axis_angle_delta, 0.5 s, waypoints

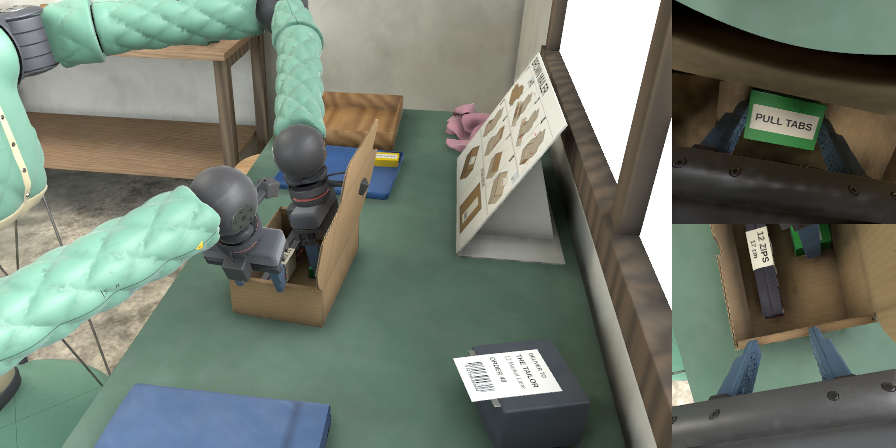R 733 -128 79, 1 45 -89, 100 -1 0, 54. L 794 34 21, 21 -1 -98, -2 -100 0, 74. Base. Camera 1055 -878 650, -22 83 -51, 97 25 -1

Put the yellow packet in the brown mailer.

right position: 0.0 0.1 -0.9; rotation: -0.97 0.19 -0.18 0.8; gripper: 5.4
left position: 0.0 0.0 1.3; rotation: -0.13 0.09 0.99 0.5; gripper: 8.6
base: 0.0 0.0 0.0
